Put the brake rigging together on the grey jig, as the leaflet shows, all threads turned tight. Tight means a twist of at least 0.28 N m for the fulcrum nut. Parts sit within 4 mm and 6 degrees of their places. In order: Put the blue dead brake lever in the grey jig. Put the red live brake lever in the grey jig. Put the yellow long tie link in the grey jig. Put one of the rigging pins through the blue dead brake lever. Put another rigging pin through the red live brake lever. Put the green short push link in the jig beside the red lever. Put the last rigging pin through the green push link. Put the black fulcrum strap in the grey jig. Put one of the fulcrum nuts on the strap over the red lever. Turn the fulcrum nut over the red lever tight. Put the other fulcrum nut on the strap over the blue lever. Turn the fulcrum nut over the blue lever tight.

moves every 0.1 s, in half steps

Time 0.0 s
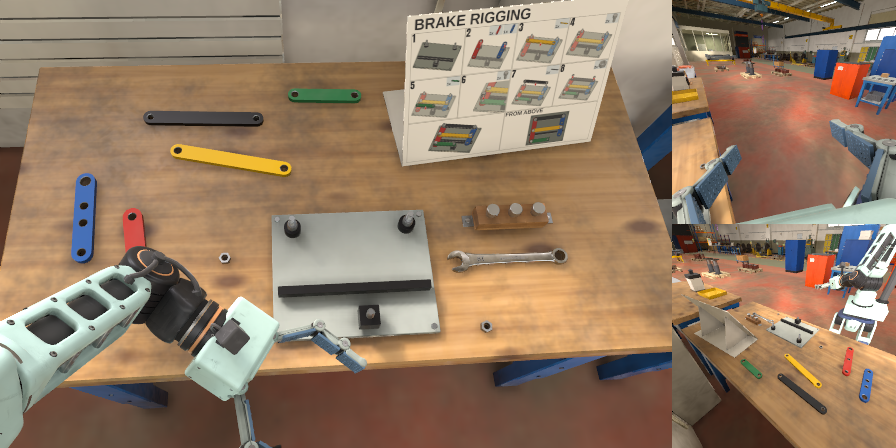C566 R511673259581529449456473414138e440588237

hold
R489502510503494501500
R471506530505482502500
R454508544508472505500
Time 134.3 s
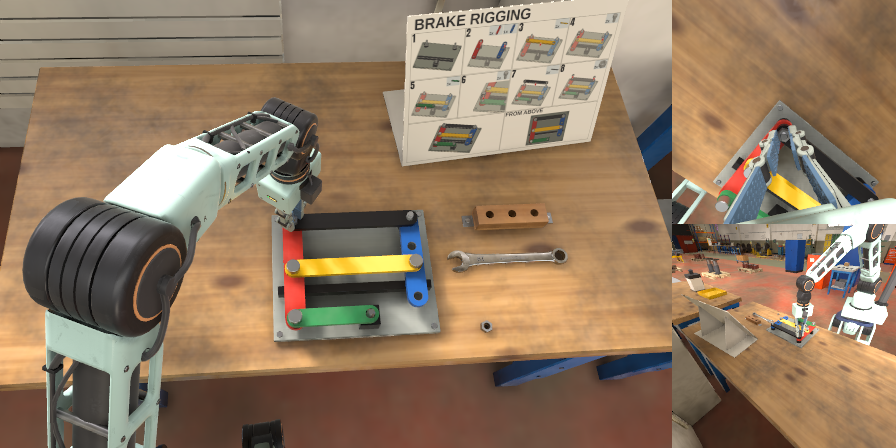C566 R493725349500600500562500579018e463605283

R497500499500610500500
R497500499500610500500
R497500499500608500500e476506509
R499500498500596500500
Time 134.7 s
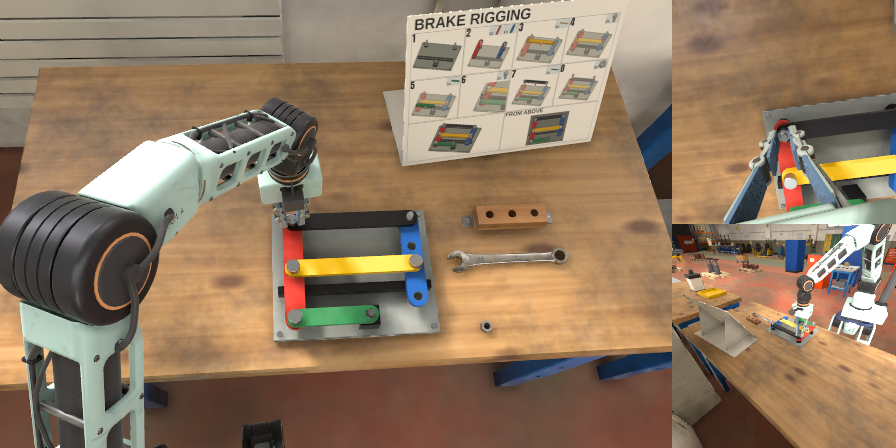C566 R493725349500600500600500509018e456606285

R499500498500580500500
R499500498500548500500
hold
hold
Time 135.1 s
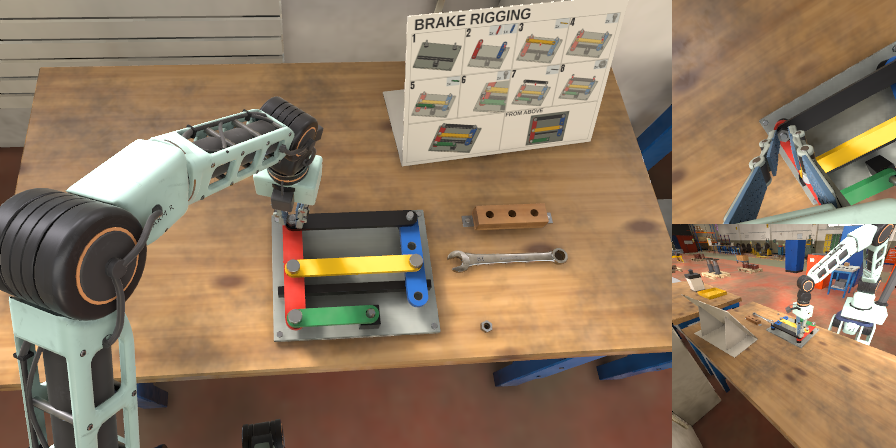C566 R493725349500600500598500480018e453607286

hold
R499500498500498500513
hold
hold
R500500500500500500500
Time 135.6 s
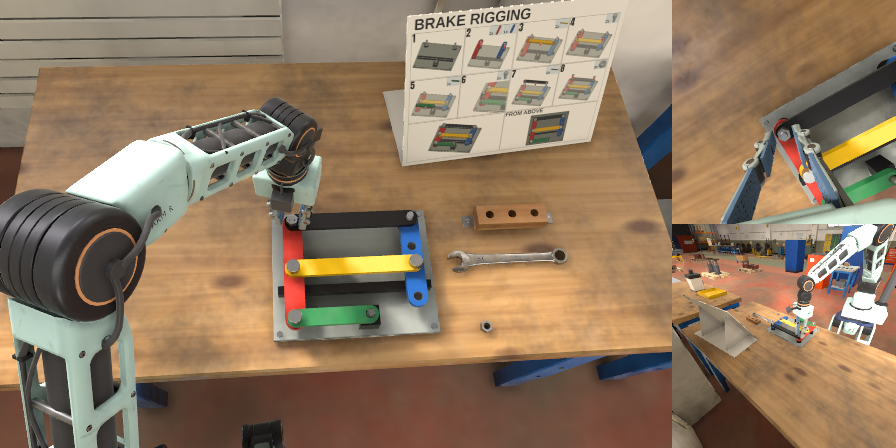C566 R493725348500600500598500480031e453607286

R501500502500478500500
R500500500500440500500
R500500500500412500500
R502500499500398500500
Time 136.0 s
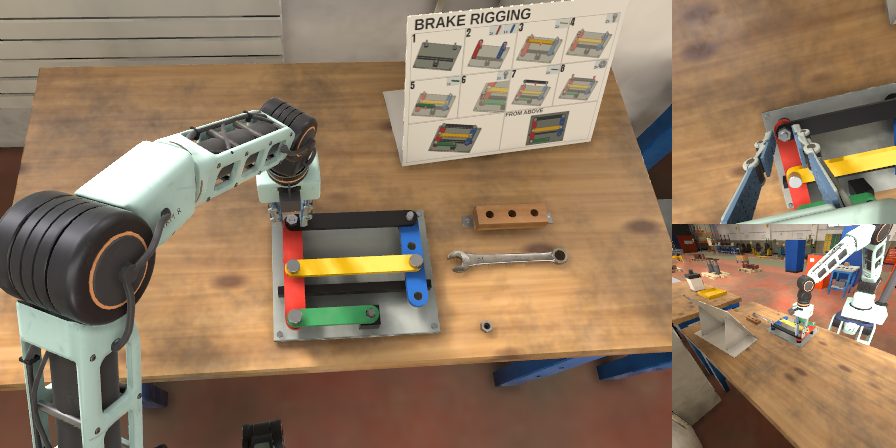C566 R493725348500600500598500519031e456606285

R501500502500392500500
R500500500500392500500
R500500500500390500500
R500500500500390500500
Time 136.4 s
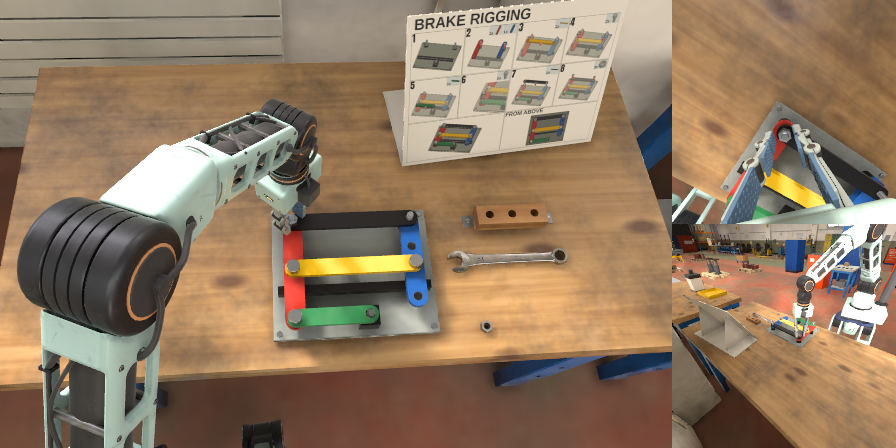C566 R493725349500600500552500585031e463605283

R500500500500392500500e534496490
R500500500500390500500
R502500499500392500500
R500500500500392500500
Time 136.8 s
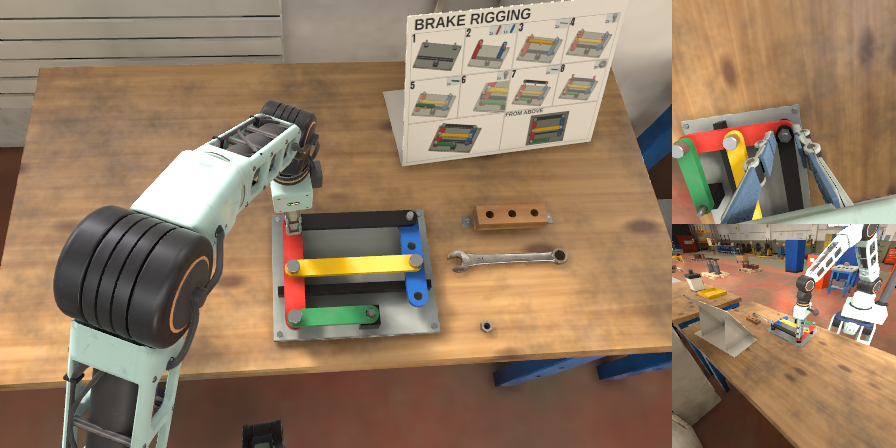C566 R493725348500600500472500596031e470605281

R500498500500392500500
R500500500500392500500
R501500502500390500500
R501500502500392500500e534506490
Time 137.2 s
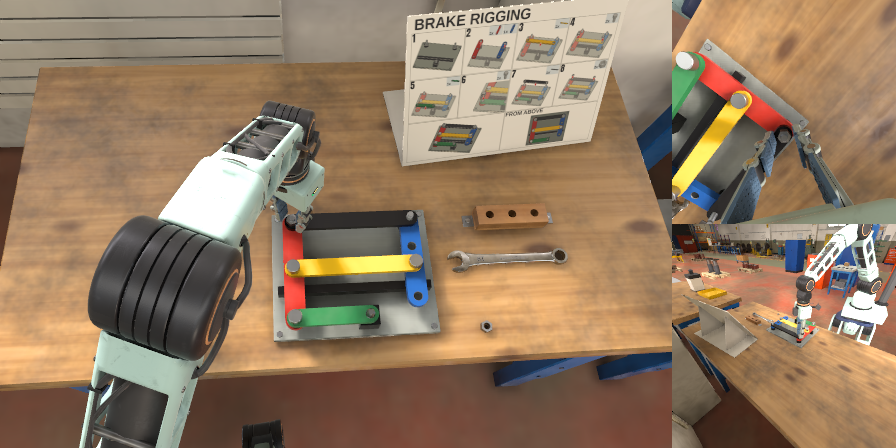C566 R493725349500600500410500544031e476605279

R500500500500392500500
R499500498500392500500
R497500499500390500500
R500502500500392500500
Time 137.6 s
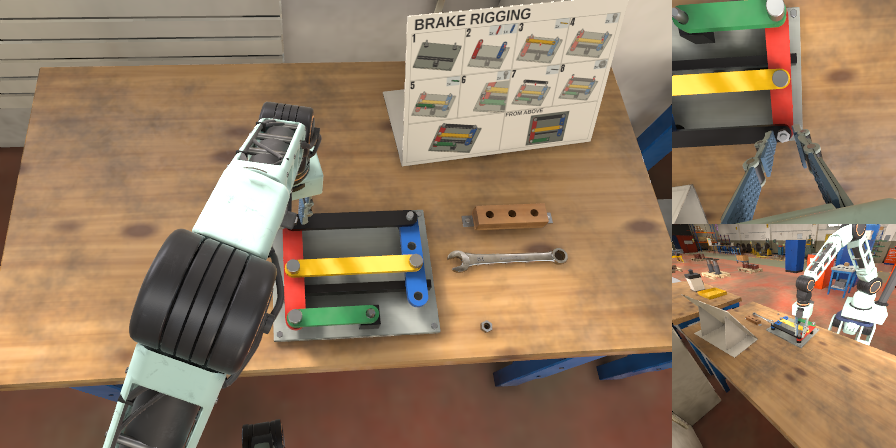C566 R493724349500600500407500464031e482606276

R500502500500390500500
R501500502500390500500e536512489
R500500500500390500500
R500500500500394500500
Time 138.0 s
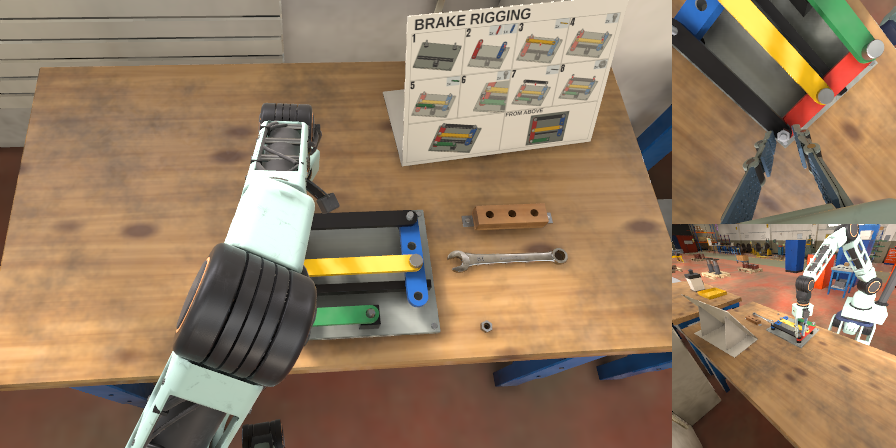C566 R493725349500600500464500407031e490609274

R500500500502398499500
R500500500502410499500
R500500500500436500500
R500500500500470500500
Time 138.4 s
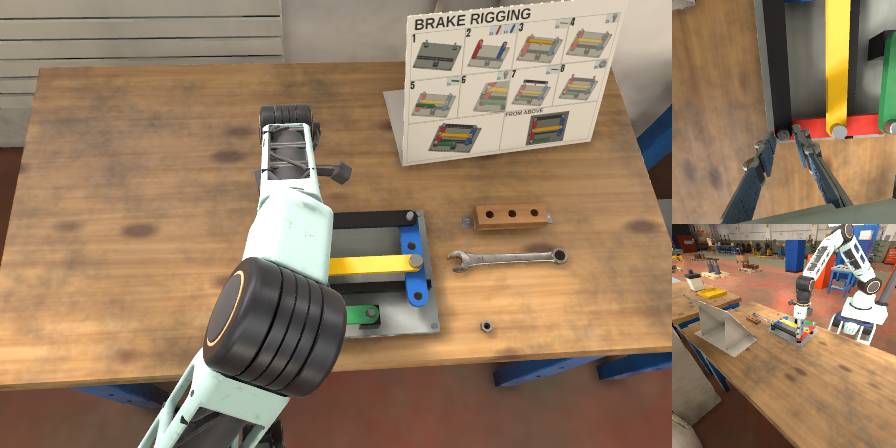C566 R493725349500600500529500404031e495611273

hold
R500500500500500500500
R498500501500500500469
hold
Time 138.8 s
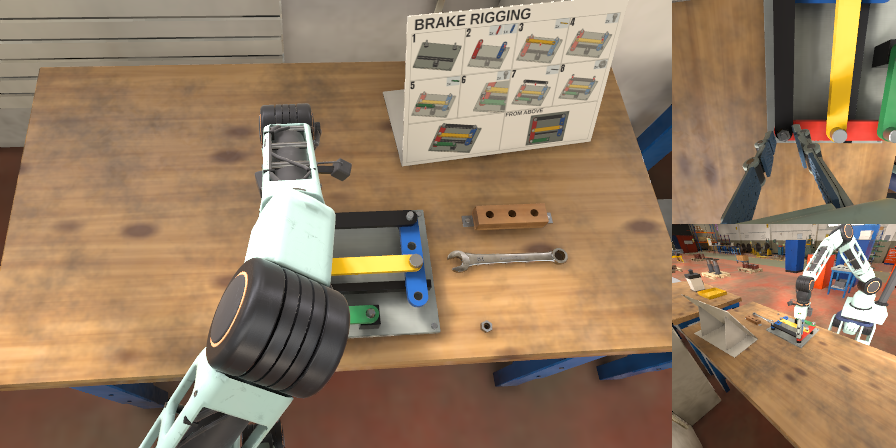C566 R493725349500600500532500405031e495611273

R500500500
hold
hold
hold
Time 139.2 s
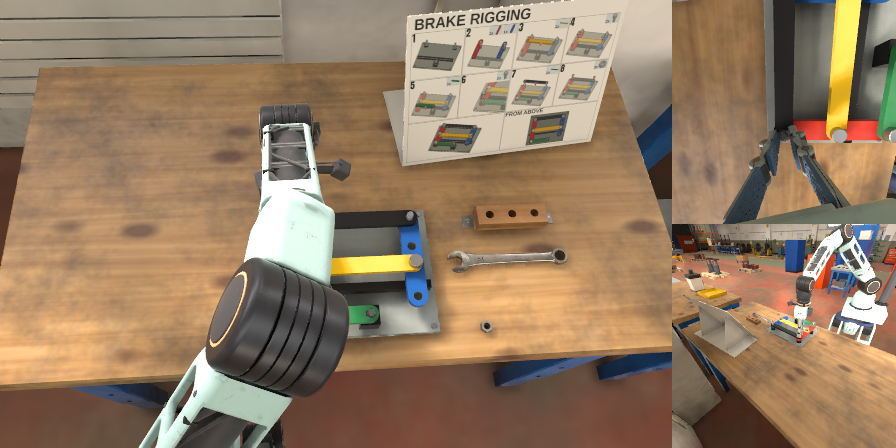C566 R493725349500600500532500405018e495611273

hold
hold
R500500500500520500500
R500500500500556500500e489496504
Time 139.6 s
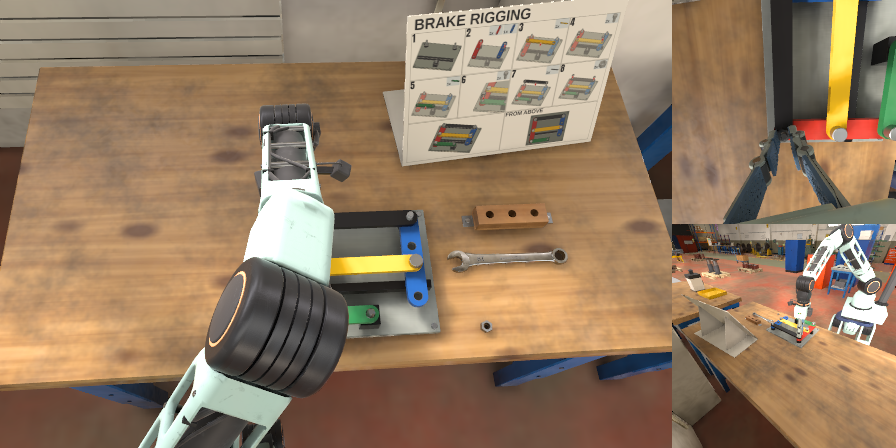C566 R493725349500600500526500404018e495611273

R500500500500584500500
R502500499500596500500
R502500499498602501500
R502500499498604501500
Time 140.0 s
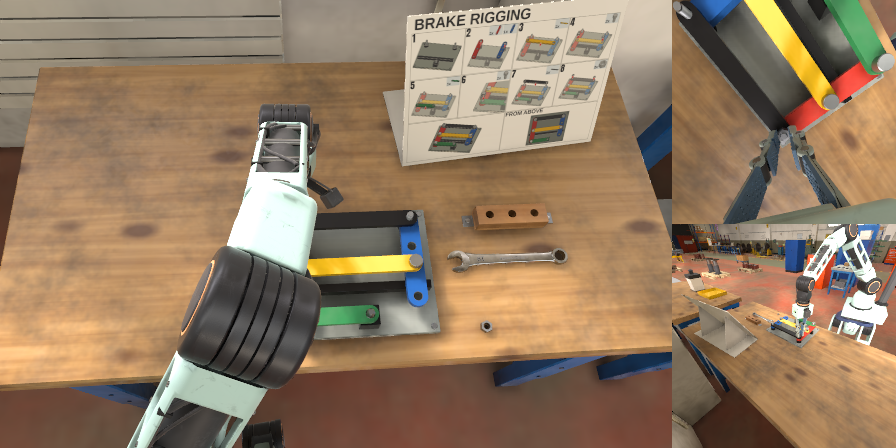C566 R493725349500600500458500409018e489609274

R501500497500602500500
R501500497500600500500
R501500497498602501500
R499500498498604501500
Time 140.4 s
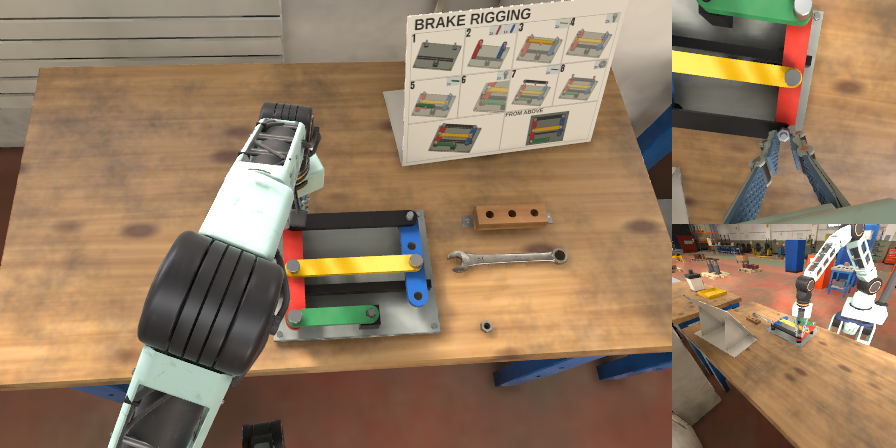C566 R493725349500600500406500465018e482606277

R499500496500602500500e477494506
R499500496500602500500
R499500496499600503500
R499500496499602503500
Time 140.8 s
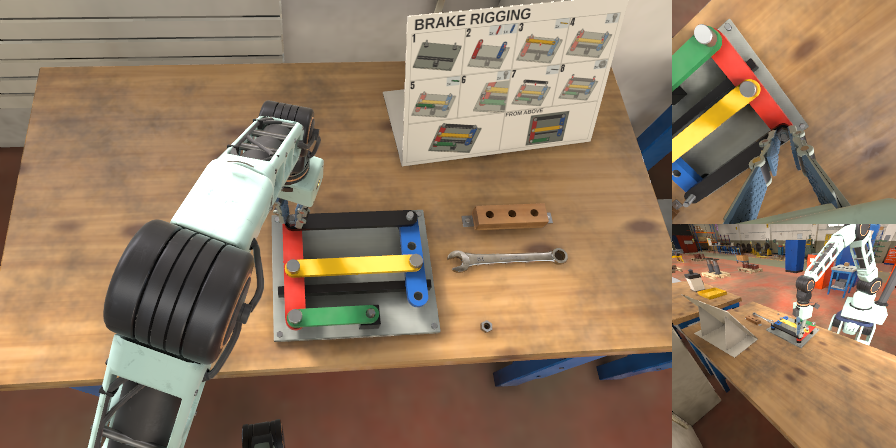C566 R493725349500600500408500540018e477605278

R499500496501604502500
R497500497500604500500
R497500497498602501500
R497500497501602502500
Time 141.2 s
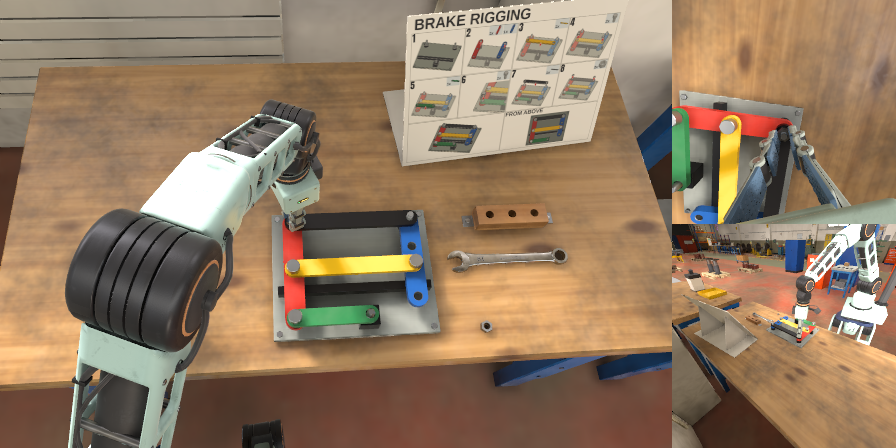C566 R494725349500600500464500593018e470605281

R497500497501602502500
R497500499501600502500
R497500499500602500500e477502508
R497500499500602500500
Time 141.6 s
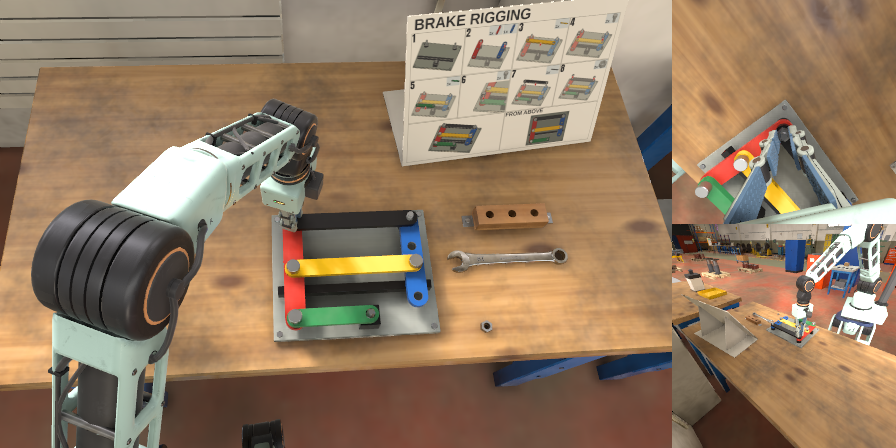C566 R494725349500600500540500592018e464605283

R497500499501602502500
R497500499501602502500
R498500501500600500500
R498500501500604500500
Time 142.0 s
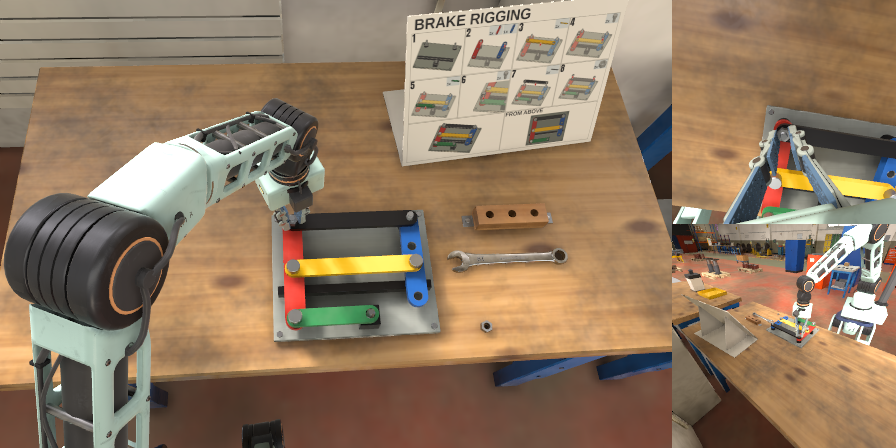C566 R493725349500600500592500538018e458606285

R498500501500598500500
R498500501500584500500
R500500500500560500500
R500500500500528500500
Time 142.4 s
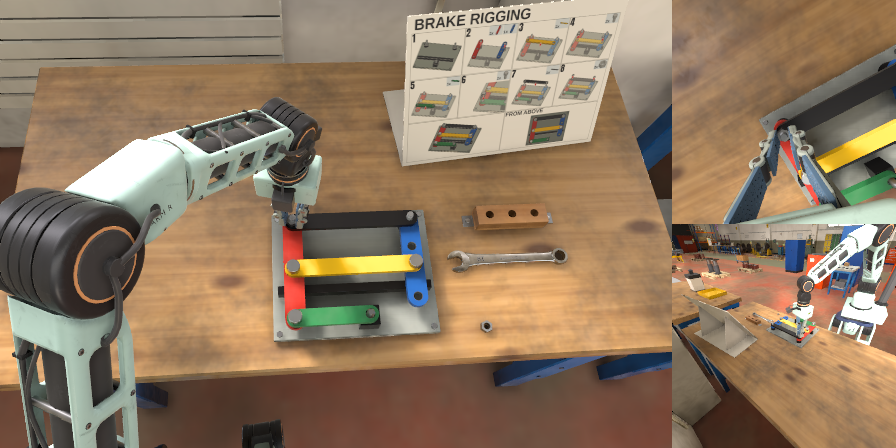C566 R493725349500600500598500479018e453608287

R500500500500510500500
hold
hold
R500500500500504500520
hold
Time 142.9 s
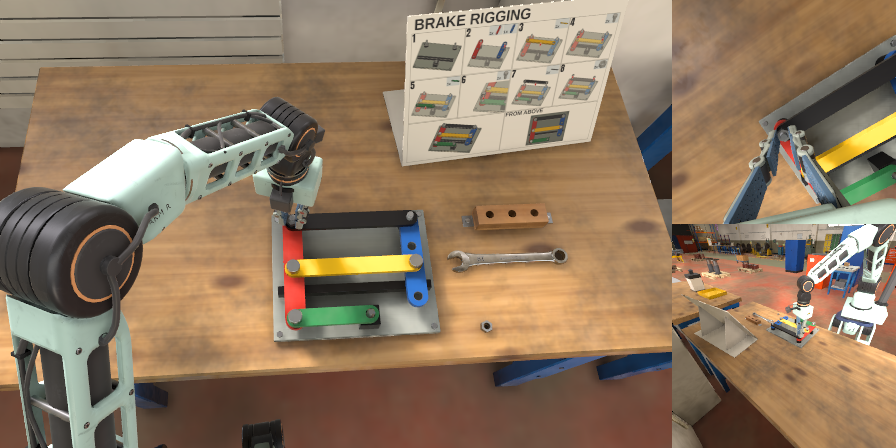C566 R493725349500600500597500475019e452608287

hold
hold
hold
hold
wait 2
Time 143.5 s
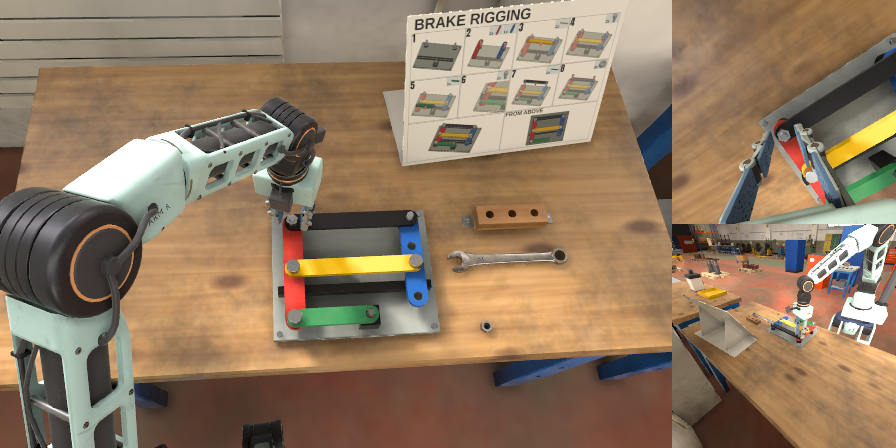C566 R493725349500600500597500474038e452608287

R506472498502500499500
R514446493504498499500
R542452476512496498500
R572478459520494497500
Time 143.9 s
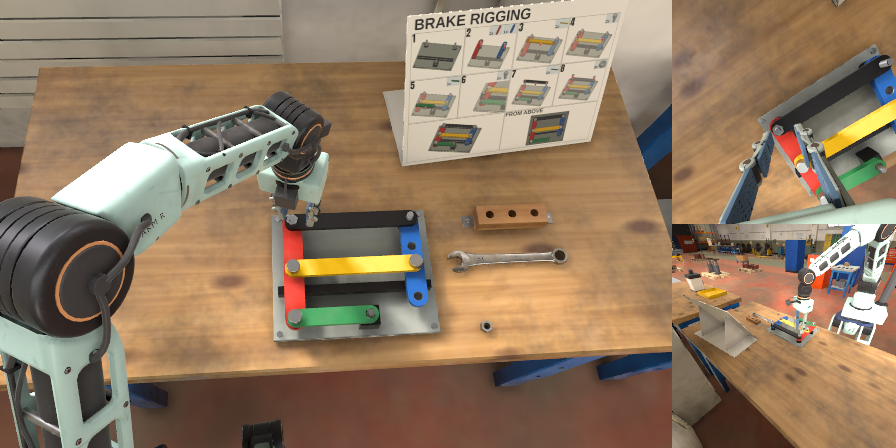C566 R498717346502600505597500476038e453603281

R587494451522494496500e548464446
R590496450523494494500
R590498450523494494500
R587500451524494496500
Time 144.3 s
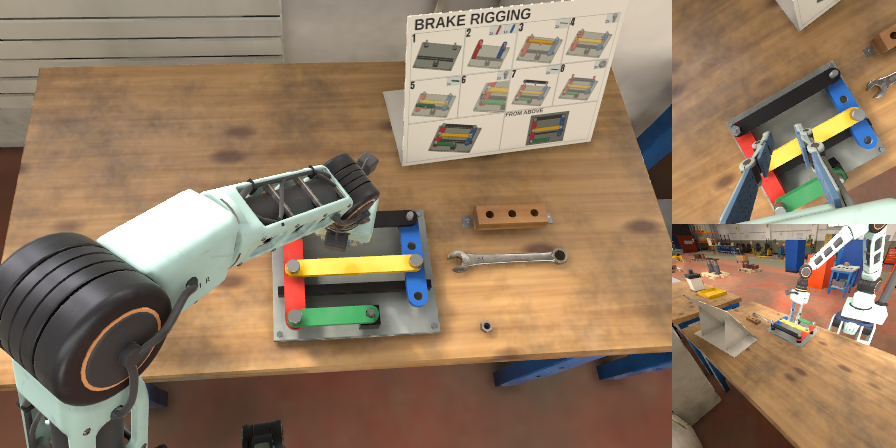C566 R517716335504597522598500480038e464596270

R588502451524494496500
R590504448524492496500
R588506449524492496500
R588510451522494496500
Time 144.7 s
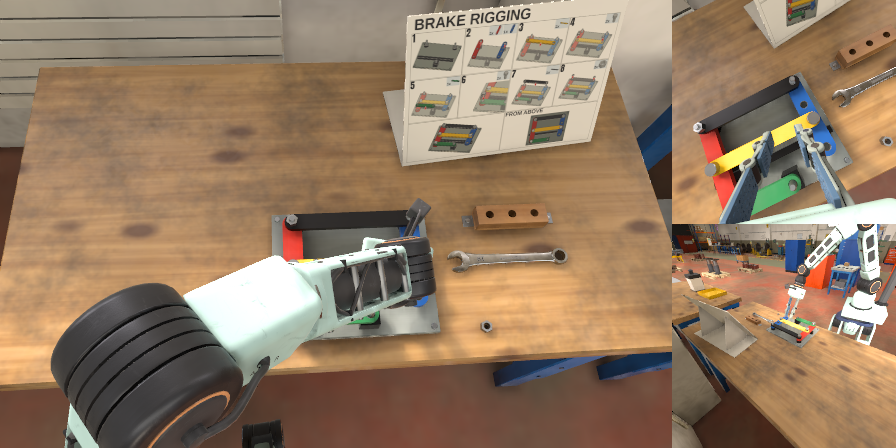C566 R536717325506591540599500486038e478595260

R588512451522494496500
R587512451525492497500
R584514450525492497500
R588516451525492497500
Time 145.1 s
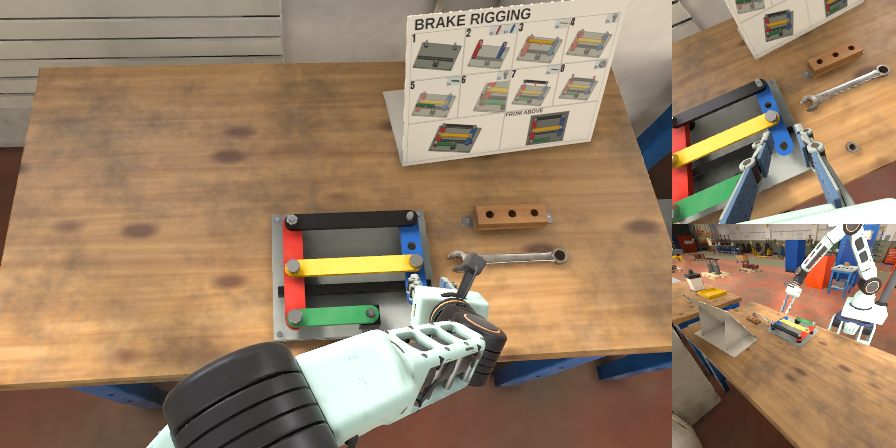C566 R555720314505583556600500490038e495599252

R587520451525492497500
R583522453525494497500
R583522453525494497500
R579526454523494498500
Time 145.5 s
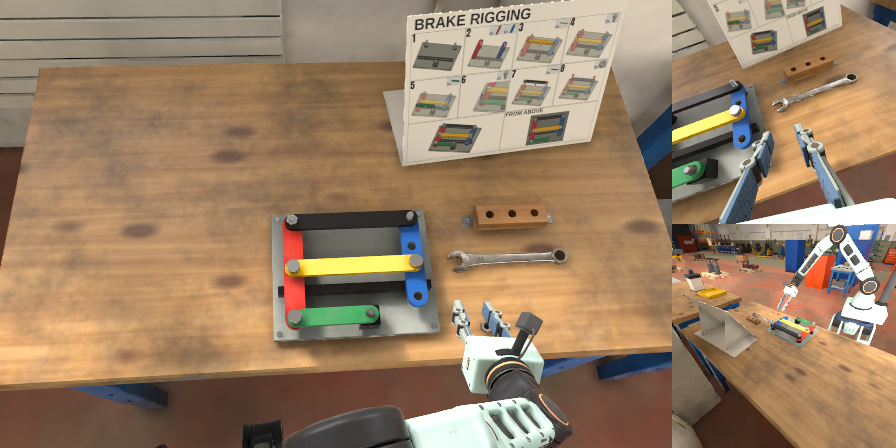C566 R574724304502571570600500496038e513611243

R558530466516496498500
R537532478510498498500
R517520489506500500500
R506508498
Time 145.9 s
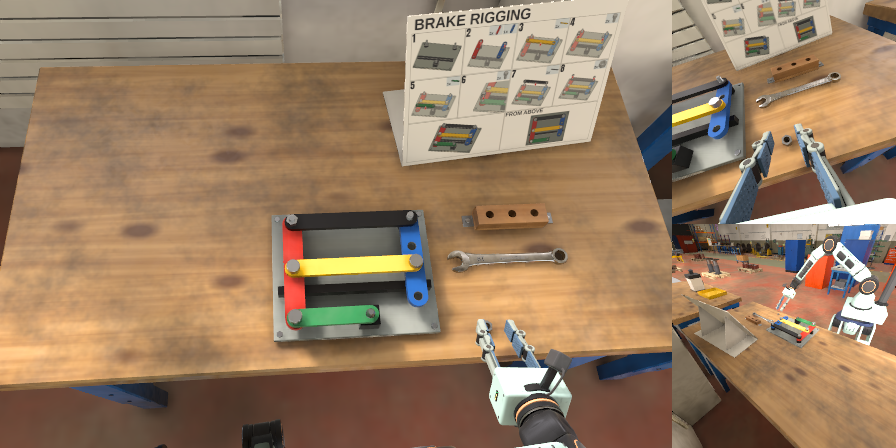C566 R583730298501564577600500499038e523621238

R500500500
hold
R499502503499500498497
R498518513500502500500
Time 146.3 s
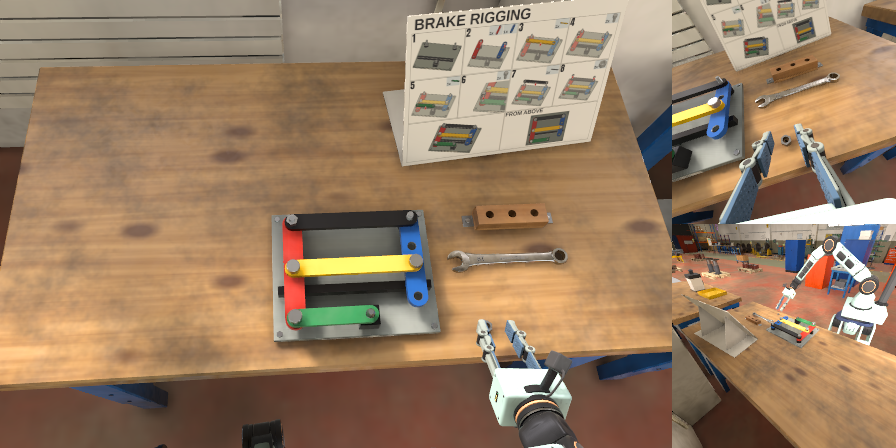C566 R583730298501564577600500498037e523621238

R496534523500504500495
R497540520
R499534509
R500520500
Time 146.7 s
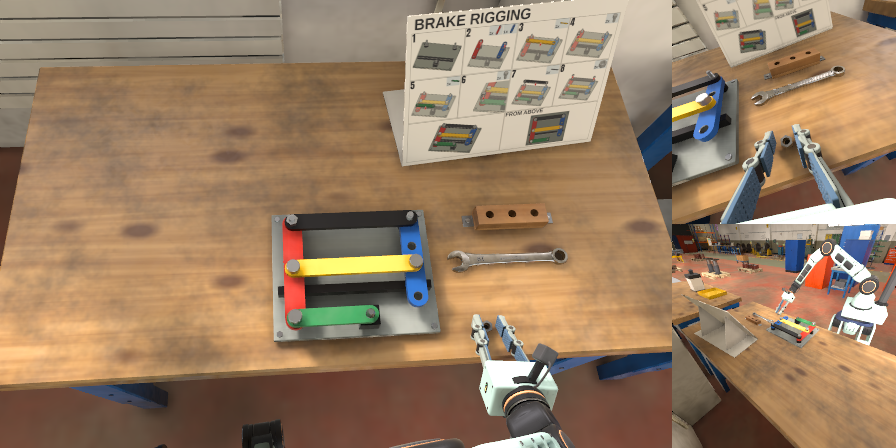C566 R582738302503564577600500497032e525625240

hold
hold
hold
R500500500498500501468
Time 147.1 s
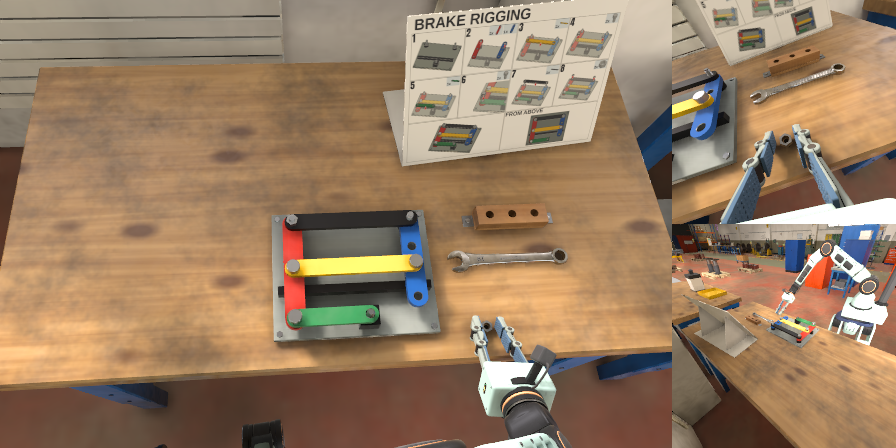C566 R582738302503564577600500497032e526626240

hold
R500500500500500500500
hold
hold
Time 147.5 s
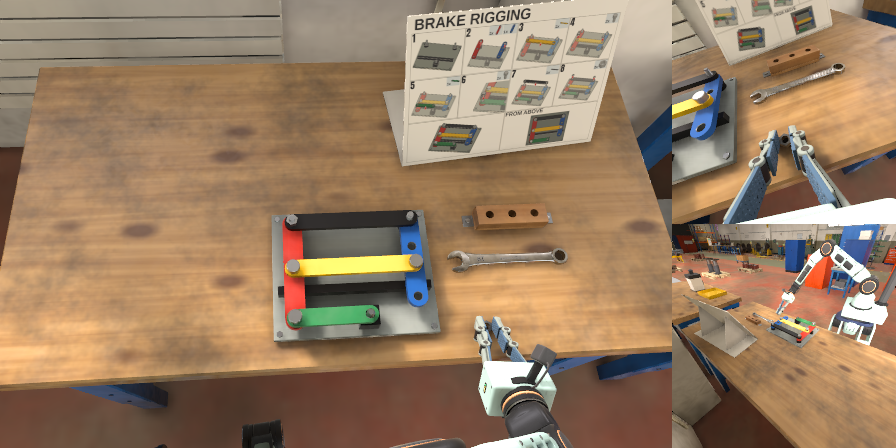C566 R582738302503564576600500497018e525626240

hold
hold
hold
R498470505
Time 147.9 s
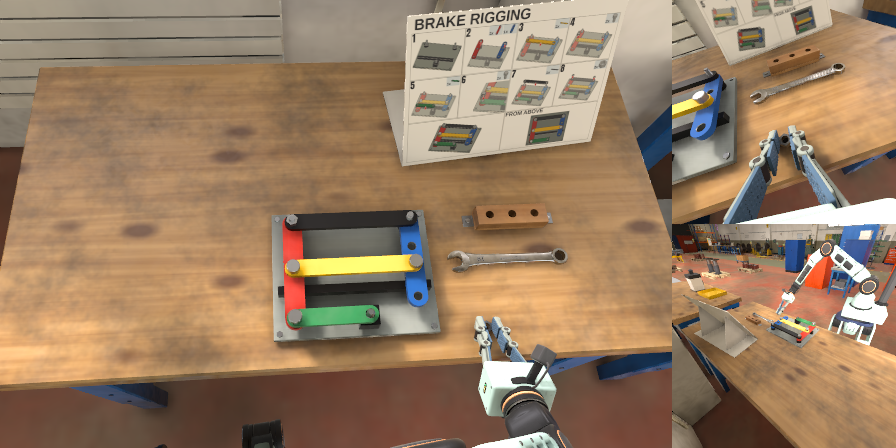C566 R582738302503564577600500497018e525626240

R492440514500494500500
R474432539500482500500
R456446567500472500500
R447456581500468500500
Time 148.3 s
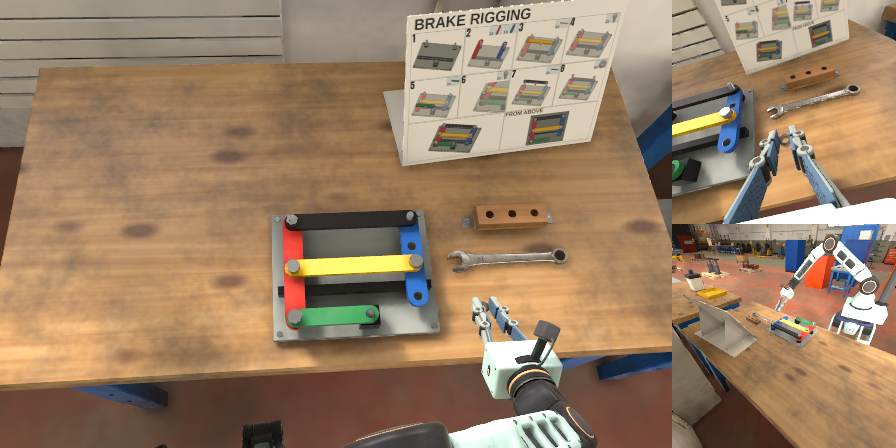C566 R577726310494564576600500508018e520619244

R445458582500466500500
R445462582501464502500
R444466585501464502500
R444474585500464500500
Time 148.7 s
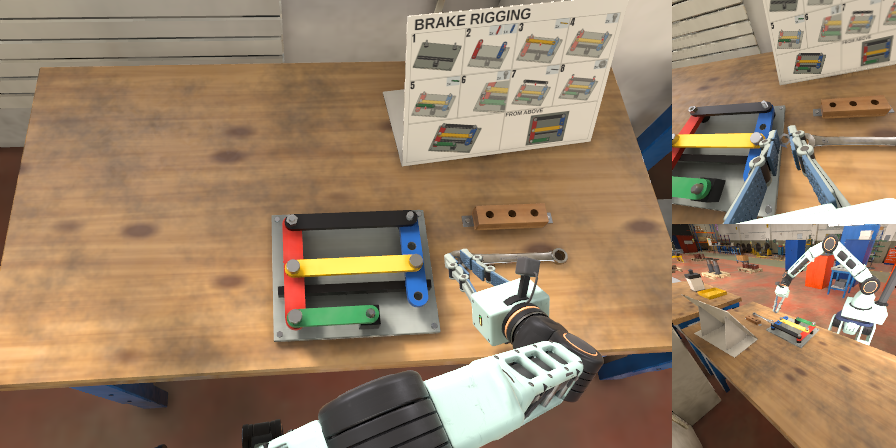C566 R565718328474565572594500534018e517620253

R445482582502464499500
R456498565503472501500
R468510548503480501500
R485510523
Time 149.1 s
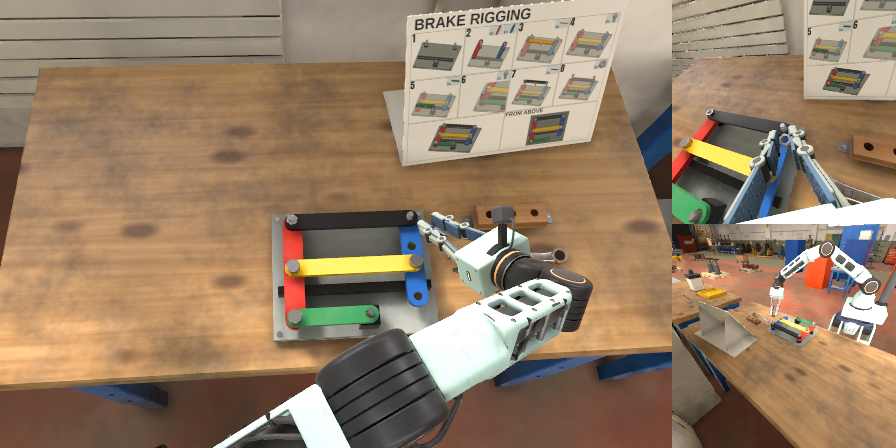C566 R555716342459564564584500554018e518626262

R496504506500498500500
hold
hold
R491504512
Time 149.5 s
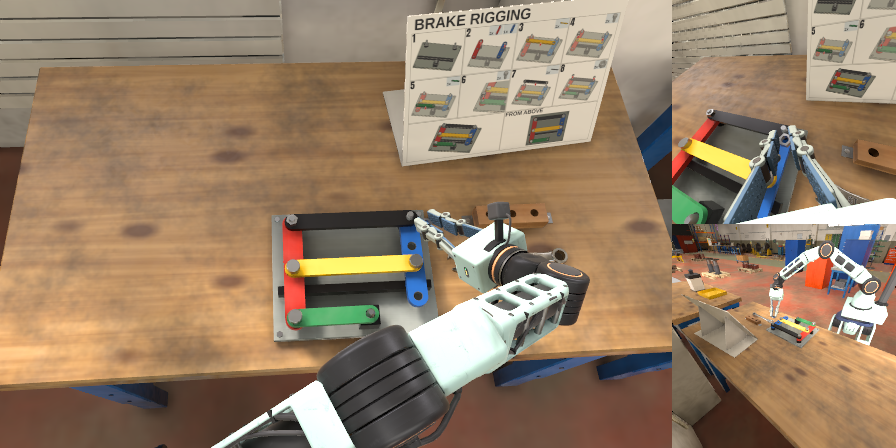C566 R555717343458564564584500555018e518627262

R481508524
R477510530
R481510528
R484510521
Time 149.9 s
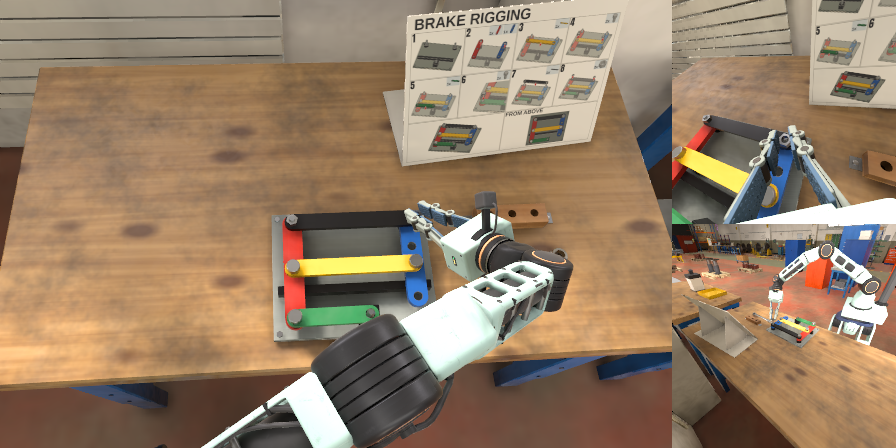C566 R550719349458564564584500555018e517627265

R490512514
hold
hold
hold
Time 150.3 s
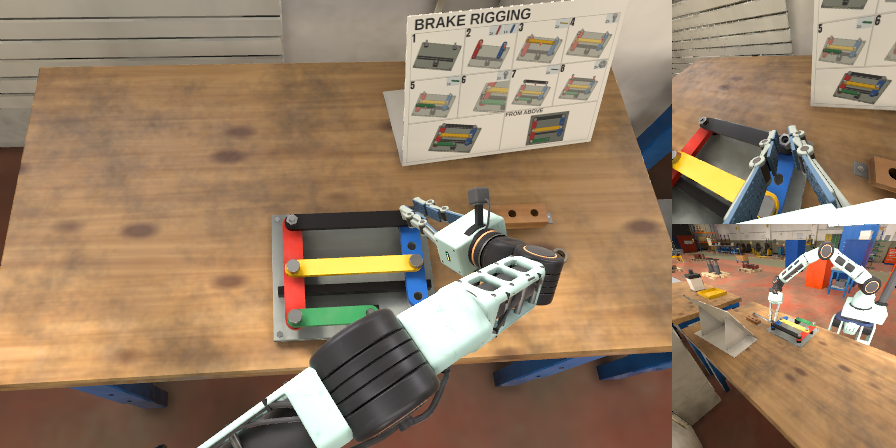C566 R549720351458564564584500555018e516628266

R499506498
R500512500
R500514500
R502512499
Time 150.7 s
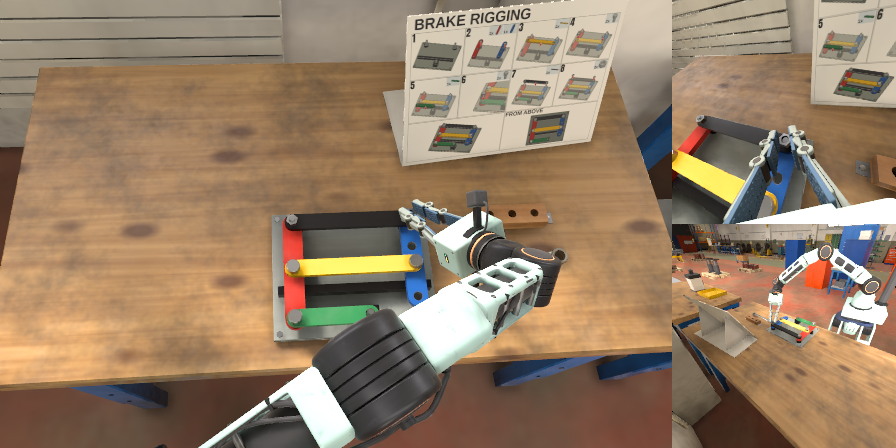C566 R549723351458564564584500555018e517629266

hold
hold
R500504500500500500520
hold
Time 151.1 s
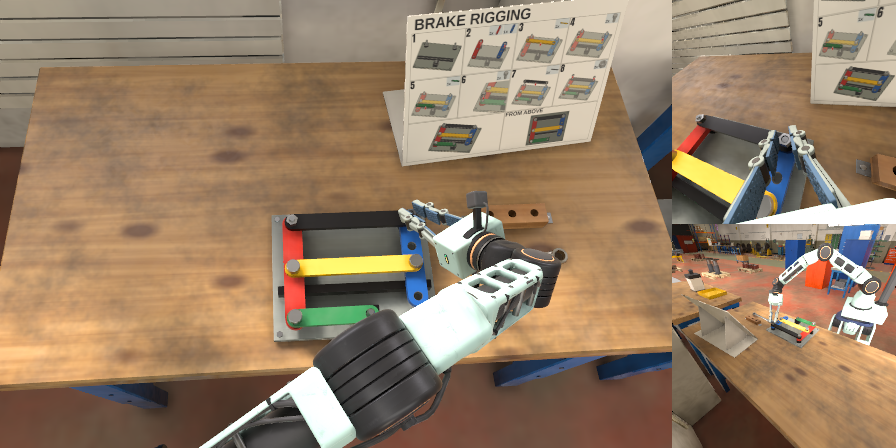C566 R549723351458564564584501555024e517630267

R500502500
hold
hold
hold
R500500500494500496500
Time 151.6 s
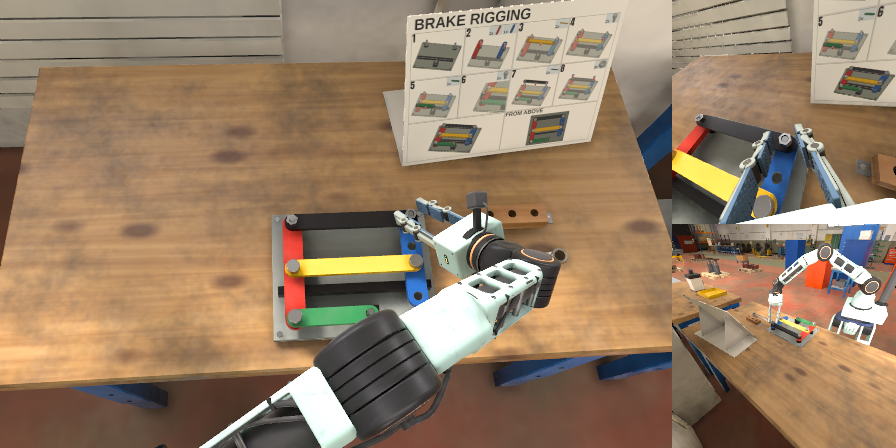C566 R549723351458564564584500555038e517630266

R500498500486500490500
R497498503478500487500
R497500503472500482500
R498500505469500479500
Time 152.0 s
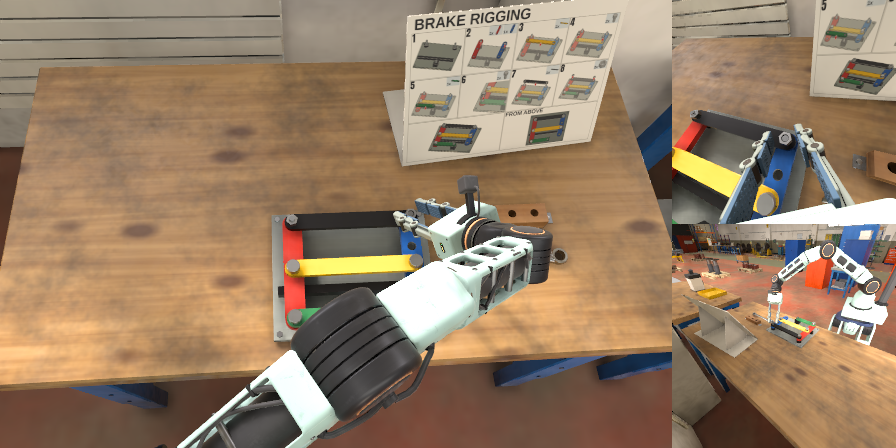C566 R549723351464577553584501555038e511625271

R497498503468500478500
R499498503468500478500
R499498503468500478500
R498498505466500478500
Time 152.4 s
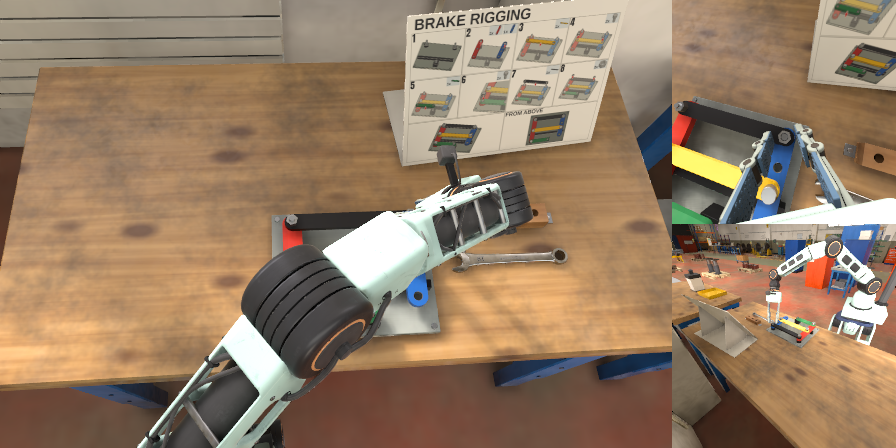C566 R549723351478592533584500555038e500622280

R498498505466500478500
R497500503469500479500
R496500501470500481500
R499498503474500482500
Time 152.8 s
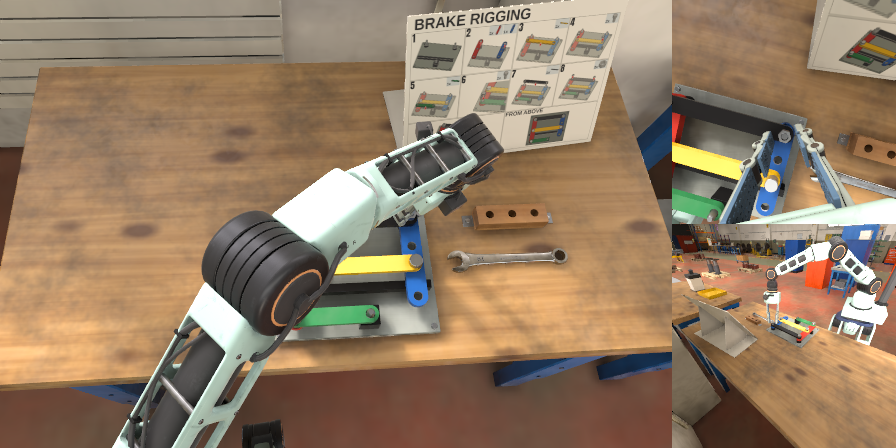C566 R548722352493599510584500555038e490625290

R499500503480498486500
R500500500486500492500
hold
R500500500
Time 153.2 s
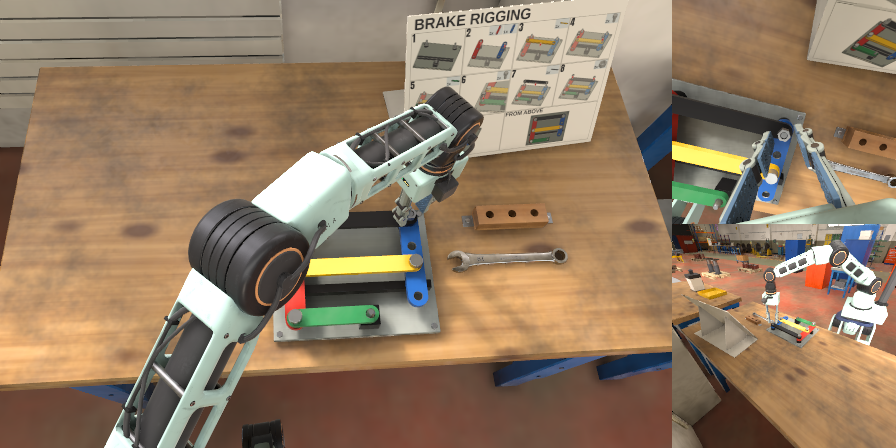C566 R548722352500600500584500555038e487629294

hold
hold
R500502500
R499506498500492500500
R499506498500462500500
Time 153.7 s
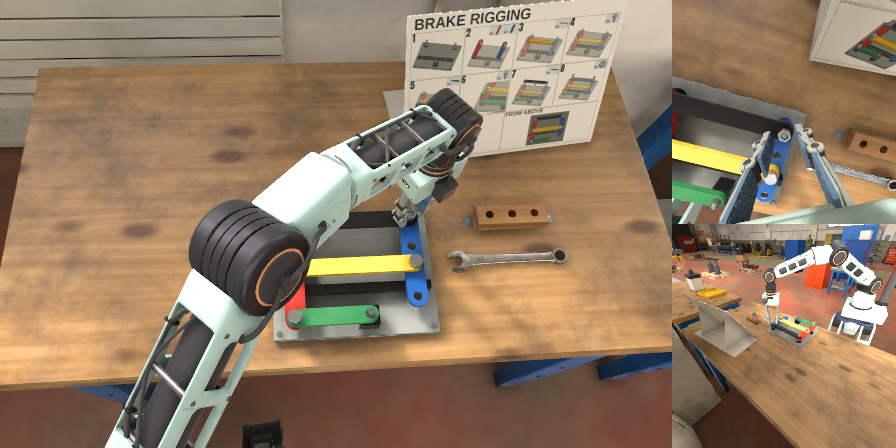C566 R548723352500600500580500560038e487629294

R500502500500428500500
R502498499500408500500
R500498500500400500500
R500500500500398500500
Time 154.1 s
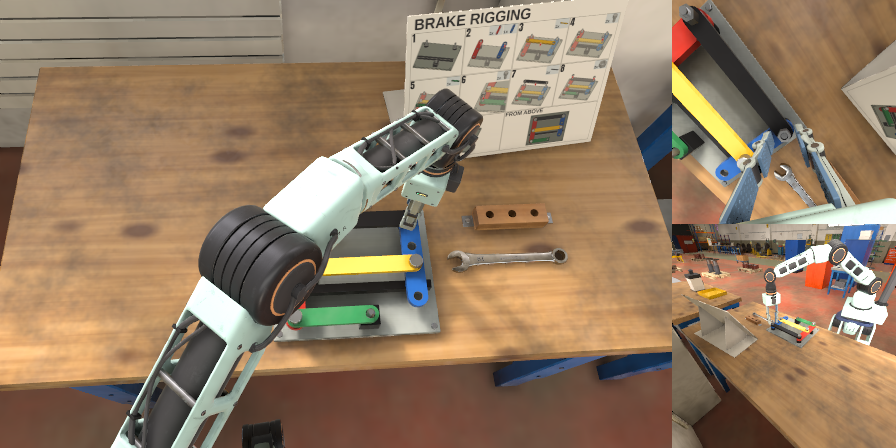C566 R548723352500600500523500597038e490627292

R500502500500398500500
R502500499500396500500
R500500500500396500500
R500498500500396500500
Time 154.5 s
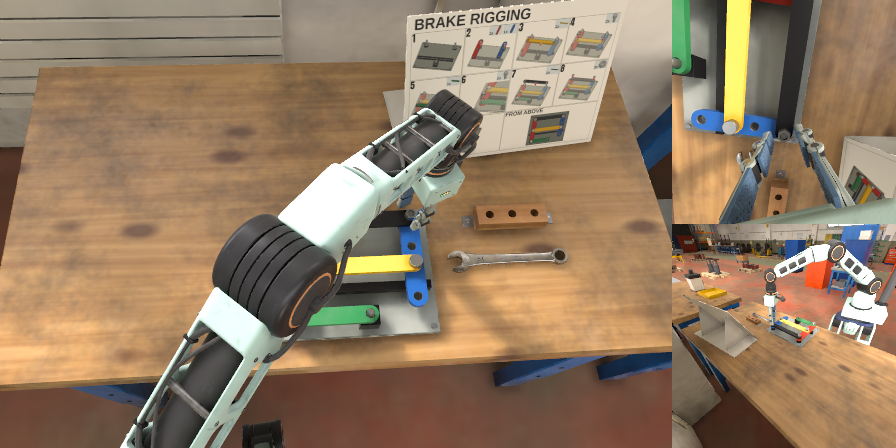C566 R548723352500600500446500584038e494627289

R500500500500396500500
R500500500500398500500
R500500500500398500500
R500500500500398500500
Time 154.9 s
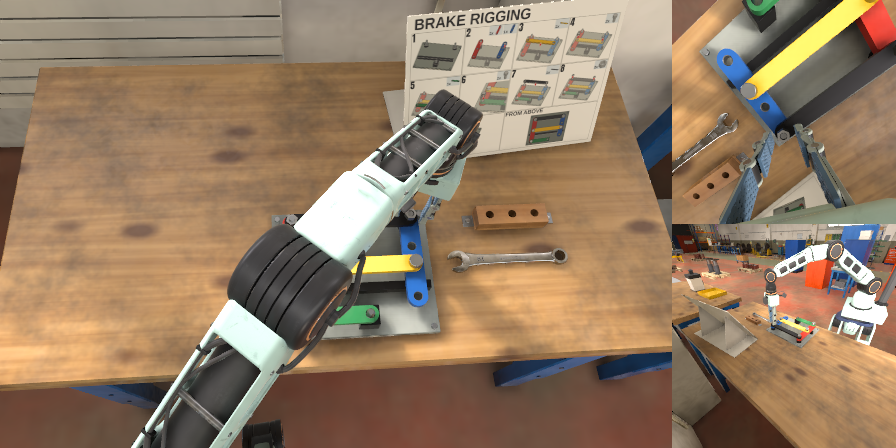C566 R548723352500600500403500523038e497626286

R500500500500396500500e523500481
R500500500500396500500
R500500500500396500500
R498502501500398500500
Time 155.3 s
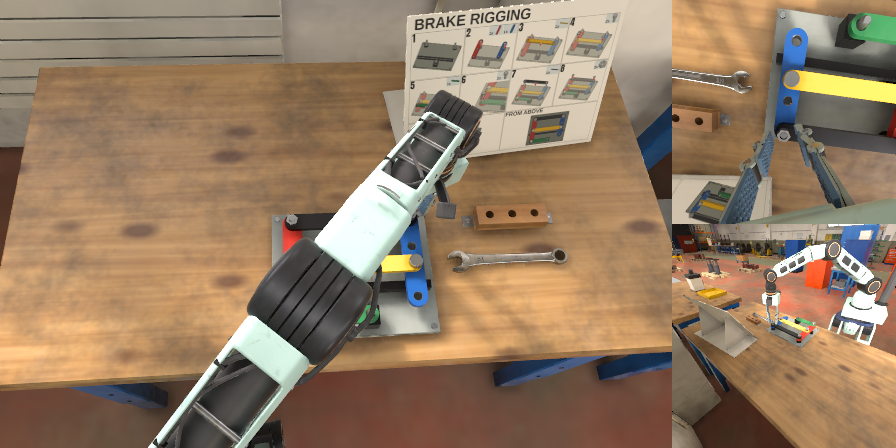C566 R548723352500600500416500446038e502627283

R500500500500396500500
R500500500500398500500
R500500500500398500500
R499502498500408500500
